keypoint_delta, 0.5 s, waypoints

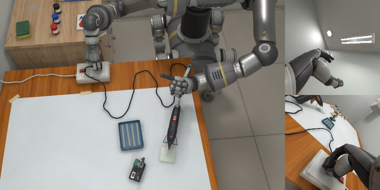R -232 1046 807, -3 100 0, 6 0 -100, 28, tips 12 18 104, 20 58 105, 5 58 105, -9 35 47, -19 35 42. L 65 831 575, -82 -57 -6, -39 47 79, 62, tips 13 -2 104, 20 -77 105, 6 -77 105, -8 -34 56, -18 -32 50. Camera 1116, -2 85 53, 100 3 0

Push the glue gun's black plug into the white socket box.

R500524500502500485500500516t506544477i498477491m499477489r500501500l500500500 L500500500501498496497502503t500500500i500500500m500500500r500500500l500500500
